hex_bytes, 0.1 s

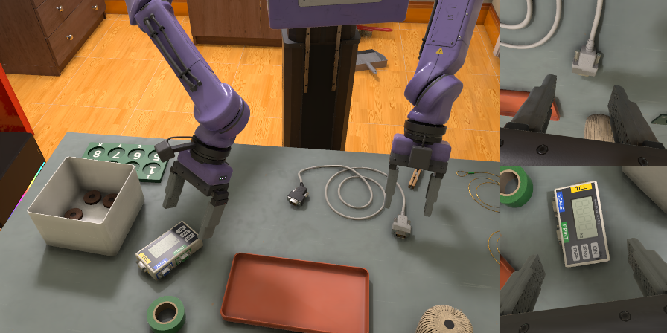R -143 651 545, -36 86 -35, -69 1 72, 94. L 259 655 561, -16 86 -48, 95 0 -31, 60. Camera 718, -3 70 72, 100 5 0

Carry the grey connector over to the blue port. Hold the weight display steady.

7E280585E7EC8008050008167F885C7EC80D7EB677
